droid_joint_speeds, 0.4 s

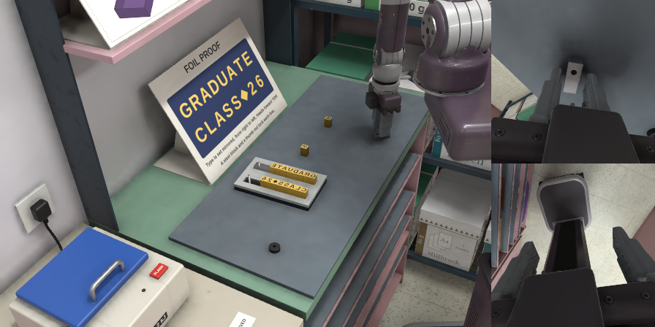R joints -27 0 22 142 0 16 27, 237 -98 1153, 0 0 -100, 0 -100 0, 94. L joints 9 40 58 78 -4 4 101, 364 239 906, 0 0 -100, 96 28 0, 30. Torso joints 909. Base. Camera -892 524 1783, 79 6 -61, 2 -100 -7

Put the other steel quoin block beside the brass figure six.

[0.00, 0.00, 0.00, 0.00, 0.00, 0.00, 0.00, 0.00, 0.00, 0.08, 0.01, -0.08, -0.03, -0.01, 0.03, 0.68, 0.000, 0.000, 0.000, 0.000]
